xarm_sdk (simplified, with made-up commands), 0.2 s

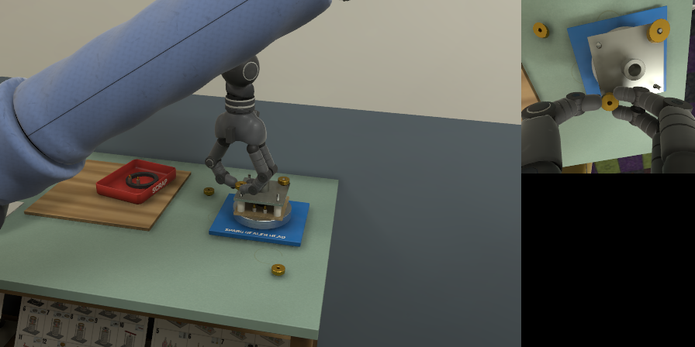R 407 -660 99, -1 -2 -100, -58 -81 2, 14, tips 0 -20 158, 15 16 160, -15 17 160. Base. Camera -599 -508 620, 89 -17 -43, -17 -98 4
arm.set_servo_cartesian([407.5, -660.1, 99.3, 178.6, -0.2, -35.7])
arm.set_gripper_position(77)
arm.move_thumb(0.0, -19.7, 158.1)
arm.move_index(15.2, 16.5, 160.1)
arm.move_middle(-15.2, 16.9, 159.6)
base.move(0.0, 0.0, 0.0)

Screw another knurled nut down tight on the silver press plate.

arm.set_servo_cartesian([407.2, -660.3, 93.9, 178.6, -0.3, -35.7])
arm.set_gripper_position(0)
arm.move_thumb(0.0, -14.8, 155.8)
arm.move_index(15.2, 12.4, 158.0)
arm.move_middle(-15.2, 12.9, 157.6)
